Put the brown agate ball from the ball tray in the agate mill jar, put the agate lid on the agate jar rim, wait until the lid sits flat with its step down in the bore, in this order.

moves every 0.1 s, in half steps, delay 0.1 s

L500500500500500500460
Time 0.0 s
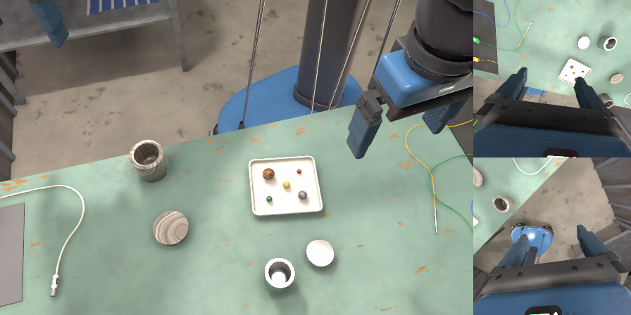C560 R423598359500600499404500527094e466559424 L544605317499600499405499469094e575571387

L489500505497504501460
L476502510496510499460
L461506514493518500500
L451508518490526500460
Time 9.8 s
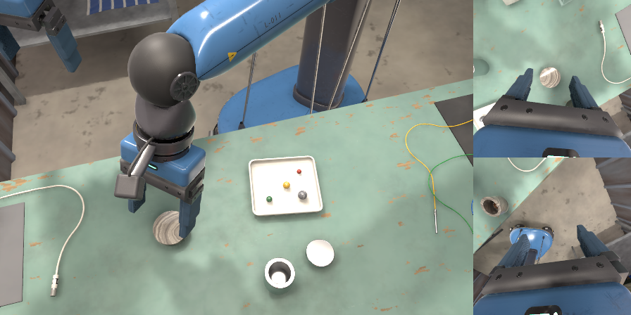C560 R423610359500600499404500527094e466571424 L468633303483593467411500546073e539565373

L503548499
L500546500
L498536499
L499526502
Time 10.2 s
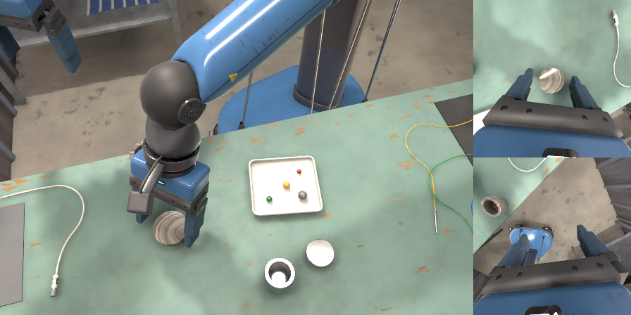C560 R423610359500600499404500527094e466571424 L468644303483593466411500546073e537563371

L501512503
L502502501
hold
L500498500500500500460
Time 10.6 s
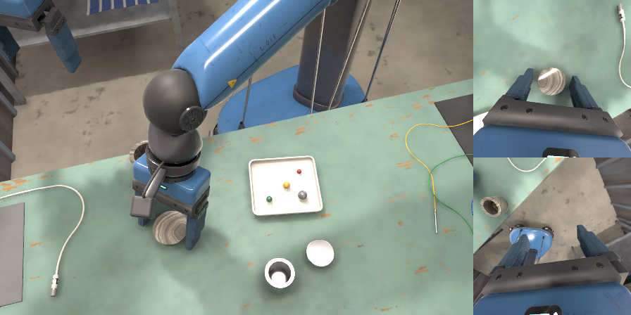C560 R423610359500600499404500527094e466571424 L468646303482593466411500546073e536561370

L500498500500500500460
L500500500500500500460
hold
L500498500500500500460
L500498500500500500460
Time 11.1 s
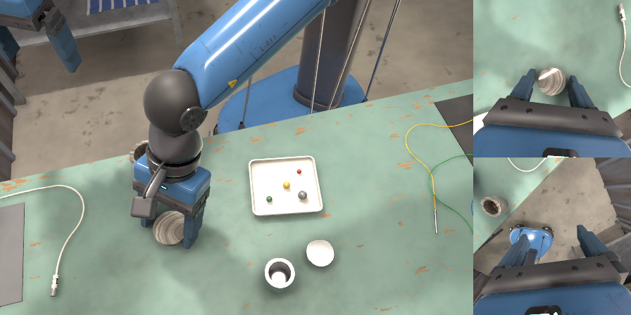C560 R423610359500600499404500527094e466571424 L468646303482593466411500546057e536561370

L500498500500500500490
L500498500500500500490
L500498500500500500490
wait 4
L501486503
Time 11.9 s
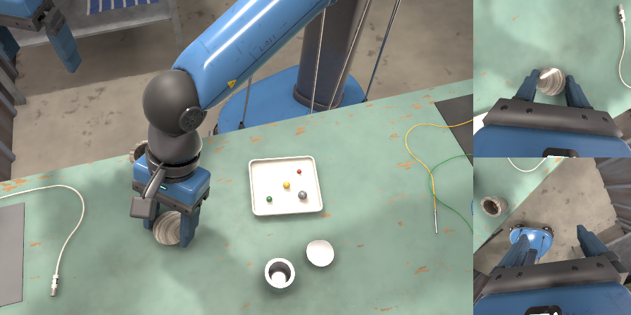C560 R423610359500600499404500527094e466571424 L468646303483593466411500546054e536561370

L501470503
L501450506500502500500
L500434514500504500500
L499436540500508500500
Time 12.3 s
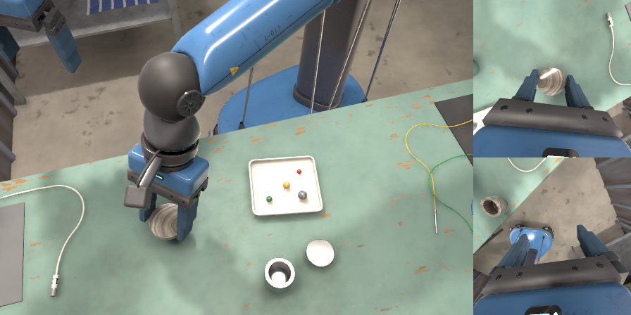C560 R423610359500600500404500527094e466571424 L468638304482593467412500547054e539564372

L498448567500512500500
L497470585500514500500
L495490591500516500500
L497502590501514498500
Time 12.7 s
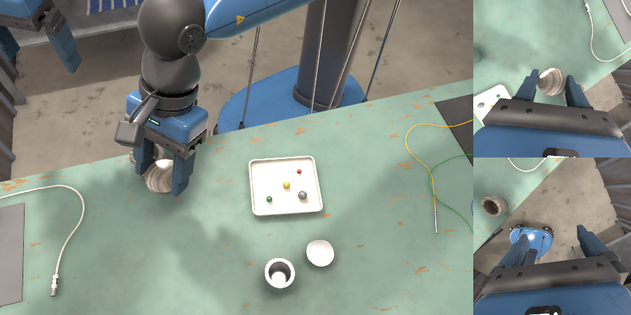C560 R423610359500600499404500527094e466571424 L468628319479592468417500555054e545573382

L498506581501512498500
L499506562500508500500
L498506542500504500500
L500504522
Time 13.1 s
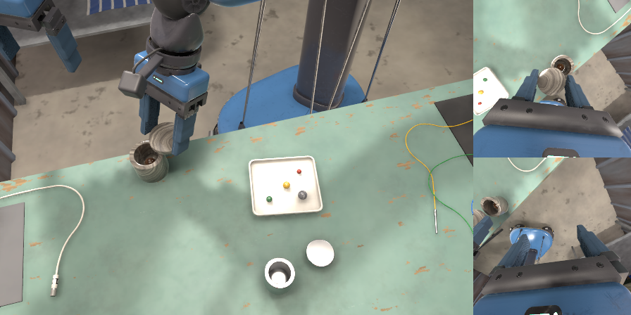C560 R423610359500600499404500527094e466571424 L467629335477592470421500561054e550578391

hold
L500498500
hold
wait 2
L489500495
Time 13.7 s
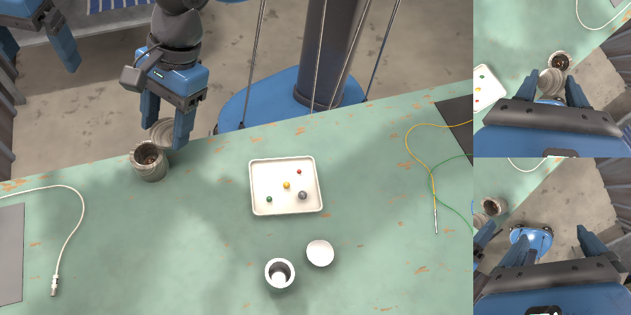C560 R423610359500600499404500527094e466571424 L467630336477593470421500562054e551579392

L477504487
L468506480
L463506477
L471510482
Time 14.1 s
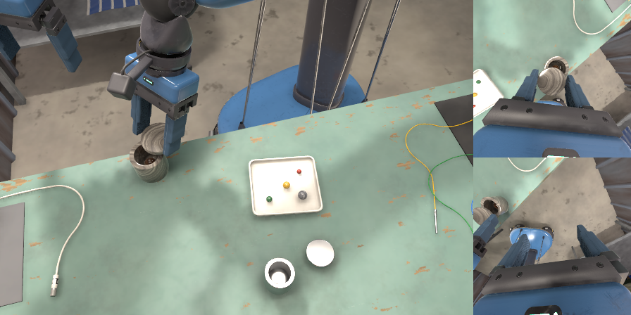C560 R424610359500600499404500527094e466571424 L463631334477593470421500562054e546576390

L482512490
L493506495
L498500499
hold
